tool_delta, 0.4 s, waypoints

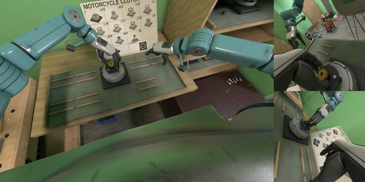R 98 405 403, -10 95 30, -87 -23 44, 64, tips 15 -7 124, 15 100 125, 7 44 74. L -134 412 376, -1 100 0, -99 -1 10, 27, tips 16 -25 124, 24 -68 125, 6 -68 125. Base. Camera 530, 0 89 46, 100 0 0

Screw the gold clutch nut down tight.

R500500500500500500501t500500500i500500500m500500499 L502499500500501417505t499502500i500498500m500497500 B500500500
